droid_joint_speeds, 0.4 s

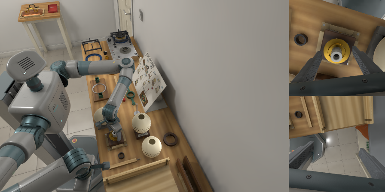R joints -6 118 23 121 -58 88 -142, 409 -429 324, 0 0 -100, 0 -100 0, 128. L joints 94 9 -99 117 90 -81 151, 431 -56 83, 0 0 -100, -68 73 0, 86. Torso joints 675. Base. Camera 619 -641 1166, 0 65 -76, 100 2 2

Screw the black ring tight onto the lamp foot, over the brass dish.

[0.00, 0.00, 0.00, 0.00, 0.00, 0.00, 0.00, 0.00, 0.17, -0.15, 0.19, -0.26, 0.27, -0.13, 0.06, 0.33, 0.000, 0.000, 0.000, 0.000]
